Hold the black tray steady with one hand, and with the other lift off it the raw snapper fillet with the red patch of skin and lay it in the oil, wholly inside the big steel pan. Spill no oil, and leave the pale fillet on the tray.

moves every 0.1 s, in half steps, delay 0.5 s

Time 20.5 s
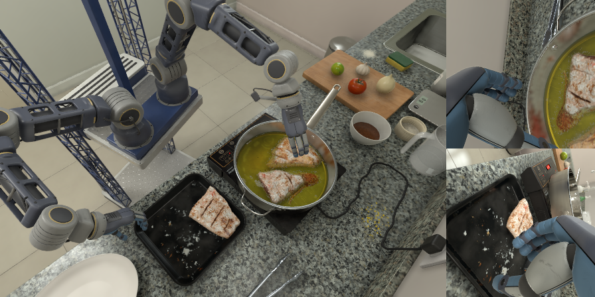C556 R437684301522595479569500572040t513513604i518565605m503566605r489566602e356631348 L553651357531595504487500599081t514508604i518413605m503414605r490413602e476594433

hold
hold
hold
hold
hold
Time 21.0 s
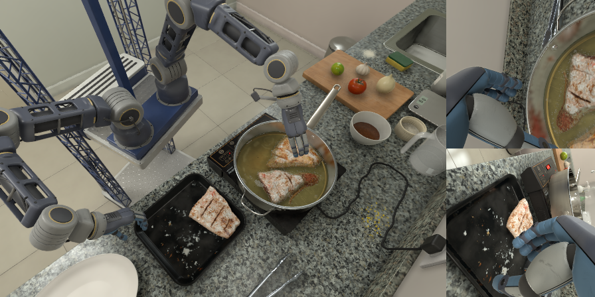C556 R437684301522595479569500572040t513513604i518565605m503566605r489566602e356631348 L553651357531595504487500599081t514508604i518413605m503414605r490413602e476594433

hold
hold
hold
hold
hold
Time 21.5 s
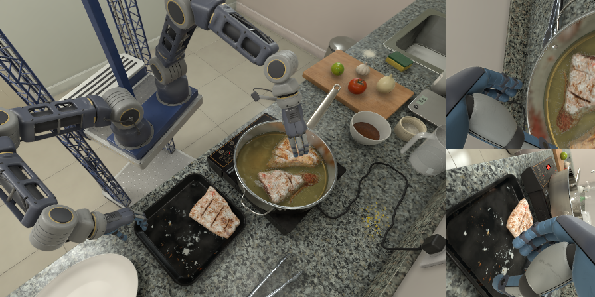C556 R437684301522595479569500572040t513513604i518565605m503566605r489566602e356631348 L553651357531595504487500599081t514508604i518413605m503414605r490413602e476594433

done
